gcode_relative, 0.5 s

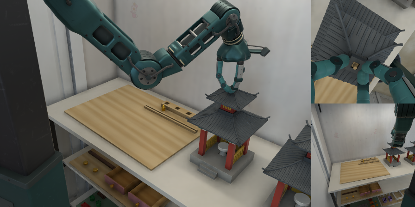R 413 -389 307, -9 -8 -99, -95 30 6, 13, tips 0 -32 151, 5 3 153, -5 3 153. Base. Camera -465 -523 732, 79 36 -50, 42 -91 2

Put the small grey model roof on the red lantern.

G91 G1 X0.0 Y0.0 Z0.0 A0.0 B0.0 C0.0 S44.9
M100 (thumb) 0.0 -28.8 7.2
